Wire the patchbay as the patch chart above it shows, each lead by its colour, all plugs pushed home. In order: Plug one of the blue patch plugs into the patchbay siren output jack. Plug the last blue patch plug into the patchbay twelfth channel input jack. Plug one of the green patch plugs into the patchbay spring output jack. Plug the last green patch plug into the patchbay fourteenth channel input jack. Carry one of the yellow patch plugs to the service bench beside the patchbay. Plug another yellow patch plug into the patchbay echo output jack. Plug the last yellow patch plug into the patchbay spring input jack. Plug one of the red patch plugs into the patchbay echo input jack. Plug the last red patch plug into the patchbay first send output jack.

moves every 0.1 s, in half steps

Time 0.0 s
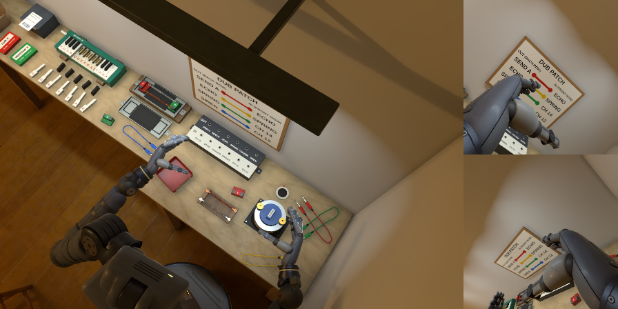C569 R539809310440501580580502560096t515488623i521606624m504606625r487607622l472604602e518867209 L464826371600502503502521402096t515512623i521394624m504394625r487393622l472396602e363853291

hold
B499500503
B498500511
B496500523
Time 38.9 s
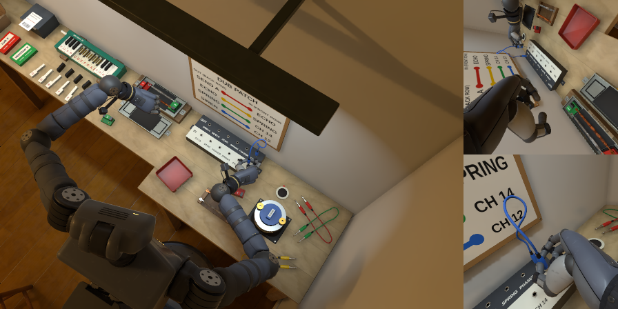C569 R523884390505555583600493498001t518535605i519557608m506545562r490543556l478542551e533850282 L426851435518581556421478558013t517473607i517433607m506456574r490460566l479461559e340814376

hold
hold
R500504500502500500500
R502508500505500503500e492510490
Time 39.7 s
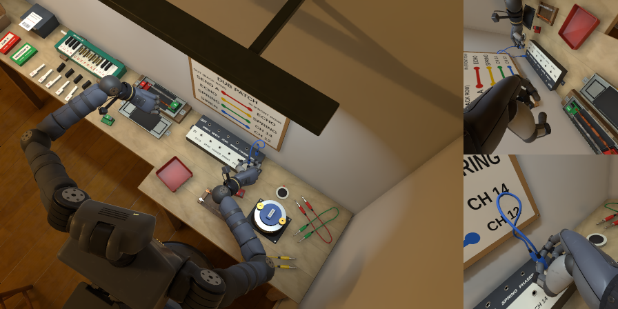C569 R523887391504552585600495498001t518535605i519557608m506545562r490543556l478542551e529853279 L426851435518581556421478558013t517473607i517433607m506456574r490460566l479461559e340814376

R495506503e484512497
R493504503e484510499
R501502496e496506491
R510502490
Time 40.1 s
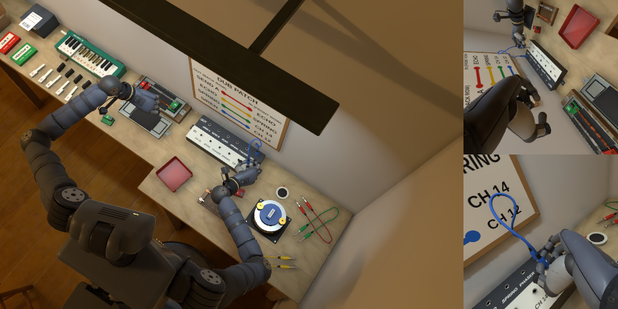C569 R522888390504551586600495498000t517535605i519556608m506545562r490543556l478542551e527855278 L426851435518581556421478558013t517473607i517433607m506456574r490460566l479461559e340814376

R509502498
R500502510
R495502503
R496502489
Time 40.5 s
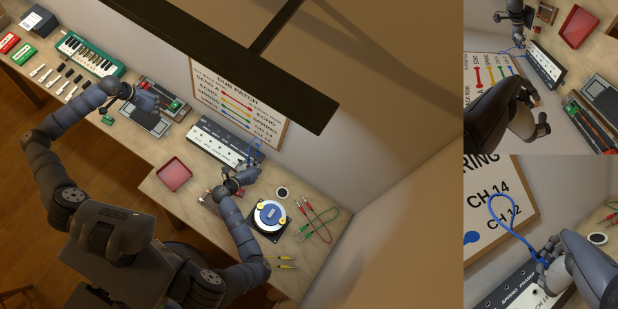C569 R523888391504551586600495498001t517535605i519556608m506545562r490543556l478542551e527855278 L426851435518581556421478558013t517473607i517433607m506456574r490460566l479461559e340814376

R504502493
R509504506
R501504504
R491504496
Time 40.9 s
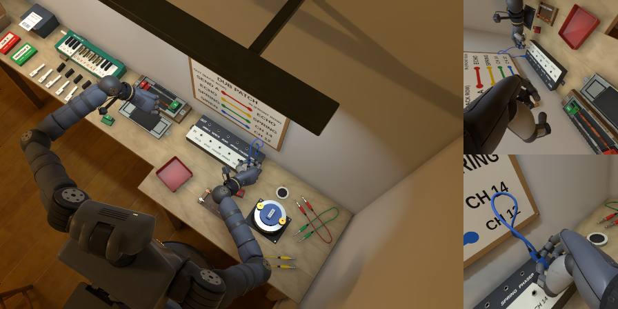C569 R523888391504551586600495498001t518535605i519556607m506545562r490543556l478542551e527855278 L426851435518581556421478558013t517473607i517433607m506456574r490460566l479461559e340814376

R499506494
R511506498
R504506503
R491506504
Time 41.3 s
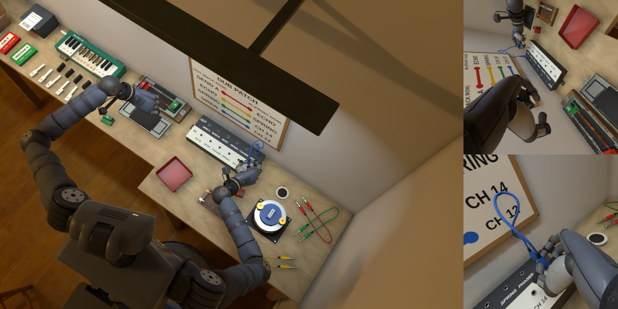C569 R523888391504551586600495498001t518535605i519556607m506545562r490543556l478542551e527856278 L426851435518581556421478558013t517473607i517433607m506456574r490460566l479461559e340814376

R493510503
R503512496e504496499
hold
hold
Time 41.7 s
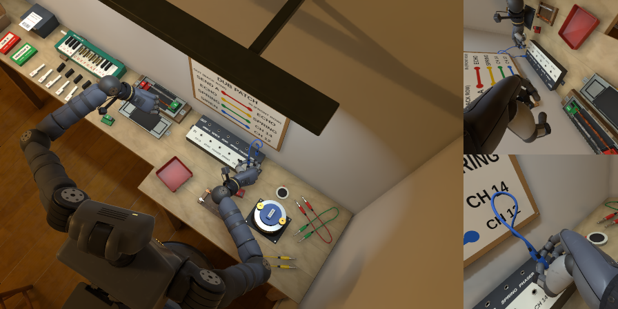C569 R523888391504551586600495498000t518535605i519556607m506545562r490543556l478542551e527855278 L426851435518581556421478558013t517473607i517433607m506456574r490460566l479461559e340814376

hold
hold
R505504503
R507498506
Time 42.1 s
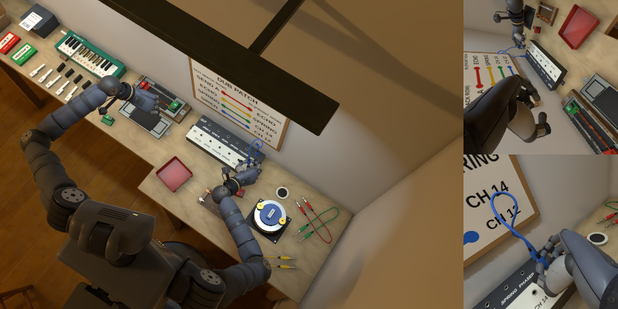C569 R523888391504551586600495498000t518535605i519556607m506545562r490543556l478542551e527855278 L426851435518581556421478558013t517473607i517433607m506456574r490460566l479461559e340814376

R498498498
R489498492
R500500492
R513500498
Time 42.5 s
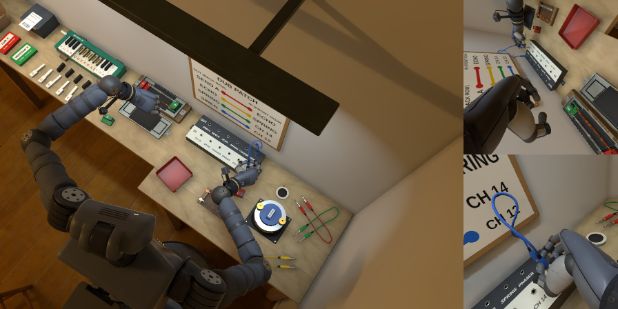C569 R523888390504551586600495498001t517535605i519556607m506545562r490543556l478542551e527855277 L426851435518581556421478558013t517473607i517433607m506456574r490460566l479461559e340814376

R503502505
R491502506
R495502497
R506502489
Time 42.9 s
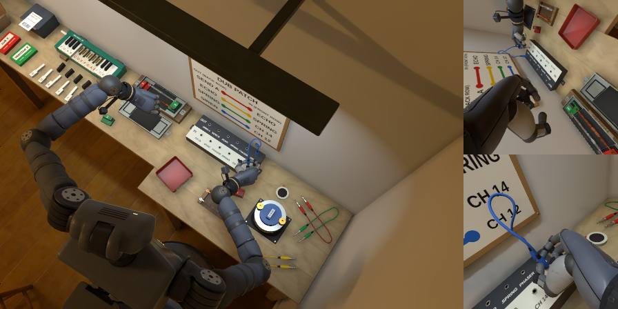C569 R522888390504551586600495498000t517535605i519556607m506545562r490543556l478542551e526855278 L426851435518581556421478558013t517473607i517433607m506456574r490460566l479461559e340814376

R506502499
R500502510
R498502502
R498502487e508498491
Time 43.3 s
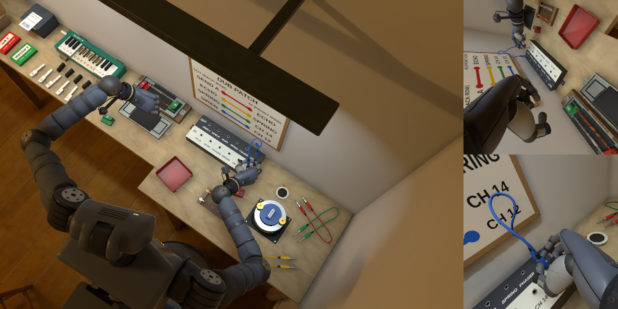C569 R522888391504551586600495498001t517535605i519556607m506545562r490543556l478542551e526856278 L426851435518581556421478558013t517473607i517433607m506456574r490460566l479461559e340814376

R505502495
R510504510
R505508507
R496512497
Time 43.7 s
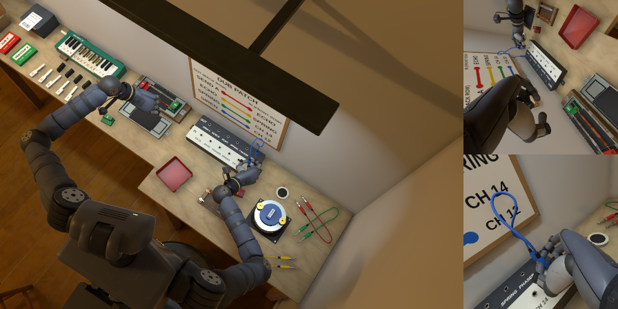C569 R523888391504551586600495498001t518535605i519556607m506545562r490543556l478542551e527855278 L426851435518581556421478558013t517473607i517433607m506456574r490460566l479461559e340814376

hold
hold
hold
hold
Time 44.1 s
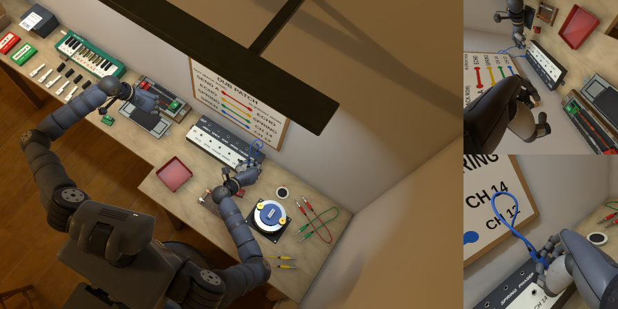C569 R523888391504551586600495498000t518535605i519556607m506545562r490543556l478542551e527855278 L426851435518581556421478558013t517473607i517433607m506456574r490460566l479461559e340814376

R500504498
R498496498
R500488498
R500484500
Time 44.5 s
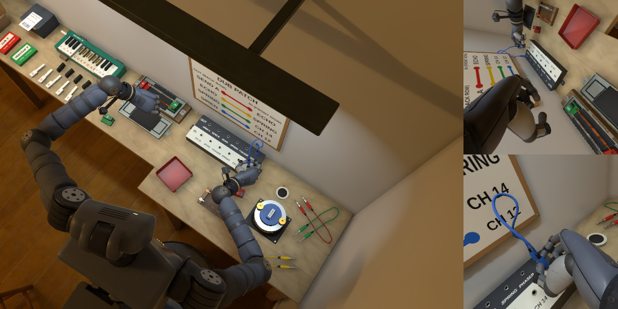C569 R523887390504552586600495498000t517535605i519556607m506545562r490543556l478542551e527855278 L426851435518581556421478558013t517473607i517433607m506456574r490460566l479461559e340814376

R500488500
hold
hold
hold
R502502500507500506500
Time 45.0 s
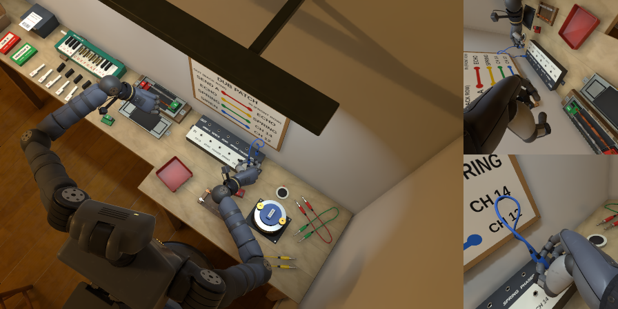C569 R523886391504551586600495498000t517535605i519556607m506545562r490543556l478542551e527855278 L426851435518581556421478558013t517473607i517433607m506456574r490460566l479461559e340814376

R502504500510500510500
R502508500507500507500e488510487
R500510502e484512491
R499508506e486508499
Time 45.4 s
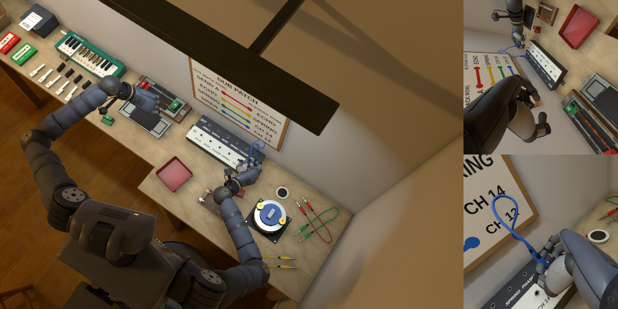C569 R523887391502547588600500498000t517535605i519556607m506545562r490543556l478542551e525857276 L426851435518581556421478558013t517473607i517433607m506456574r490460566l479461559e340814376

R498504508
R498500498
R499500485e494510480
R506502493e489510485
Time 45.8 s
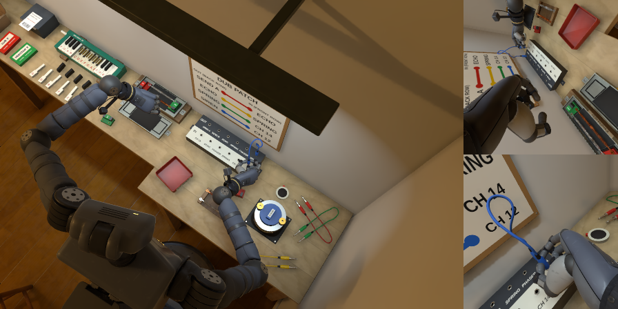C569 R523888391502548588600500498000t517535605i519556607m506545562r490543556l478542551e524858275 L426851435518581556421478558013t517473607i517433607m506456574r490460566l479461559e340814376

R507502507e488508500
R499502506
R489504496
R499504494
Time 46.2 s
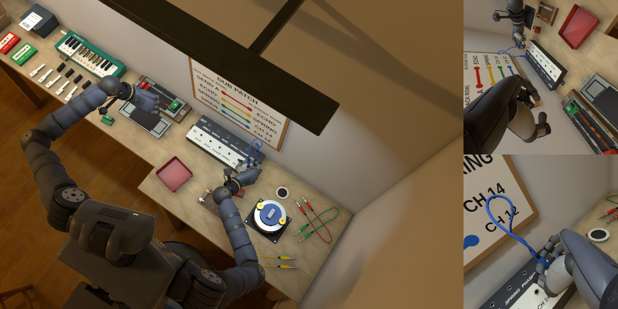C569 R522888391502547588600500498000t517535605i519556607m506545562r490543556l478542551e522859274 L426851435518581556421478558013t517473607i517433607m506456574r490460566l479461559e340814376

R513504498502500502500t502513494
R505500505
R491500506500500500500
R495500497
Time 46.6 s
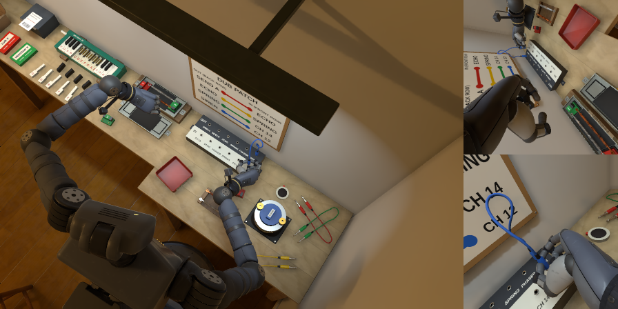C569 R523889391501547588600501498001t517535606i519556607m506545562r490543556l478542551e521860274 L426851435518581556421478558013t517473607i517433607m506456574r490460566l479461559e340814376

R506500491
R506502499
R498502512
R496502507
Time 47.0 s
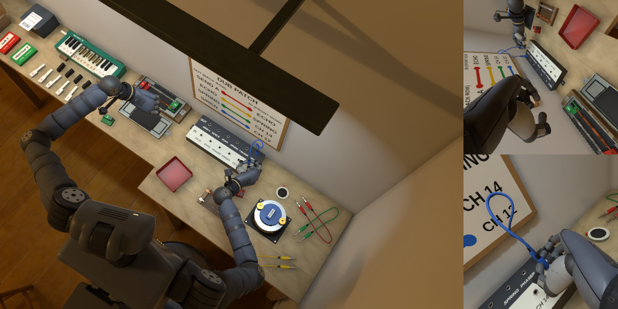C569 R523889391501547588600501498001t518535606i519556607m506545562r490543556l478542551e521860275 L426851435518581556421478558013t517473607i517433607m506456574r490460566l479461559e340814376

R499504496
R502504492
hold
hold
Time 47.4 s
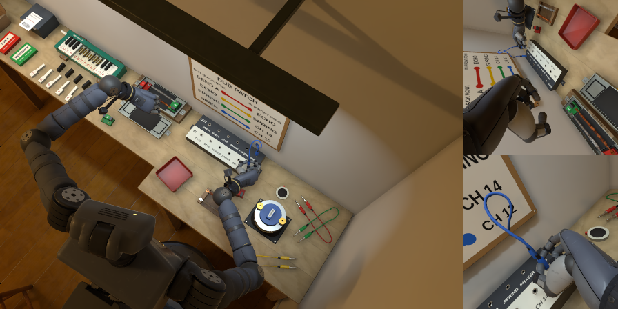C569 R523889391501547588600501498001t517535606i519556607m506545562r490543556l478542551e521860274 L426851435518581556421478558013t517473607i517433607m506456574r490460566l479461559e340814376

hold
R500506500t503517491i504483488
R500510500498500500500t503521488i504480485
R500512500492500500500i505480484
